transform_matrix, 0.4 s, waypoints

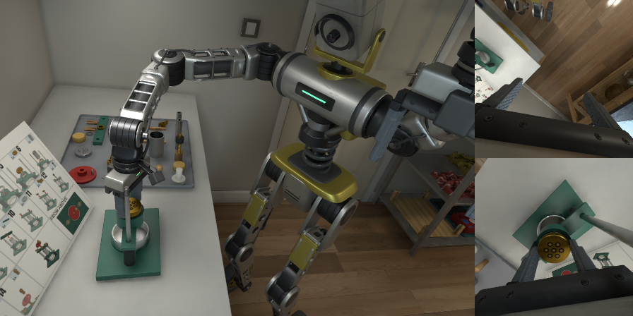R 542 -154 148, 0 0 -100, 87 49 0, 55. L 415 342 535, 0 0 -100, 0 100 0, 110. Base. Camera 813 385 739, -62 -53 -57, -72 67 17
right matrix: -0.492 0.871 0.000 0.542 0.871 0.492 -0.002 -0.154 -0.002 -0.001 -1.000 0.148; gripper: 0.055
left matrix: -1.000 -0.001 0.000 0.415 -0.001 1.000 0.000 0.342 0.000 0.000 -1.000 0.535; gripper: 0.110
base: 0.000 0.000 0.000

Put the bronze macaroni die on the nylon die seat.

right matrix: -0.492 0.871 0.000 0.542 0.871 0.492 -0.002 -0.154 -0.002 -0.001 -1.000 0.143; gripper: 0.050
left matrix: -1.000 -0.001 0.001 0.415 -0.001 1.000 0.000 0.342 -0.001 0.000 -1.000 0.535
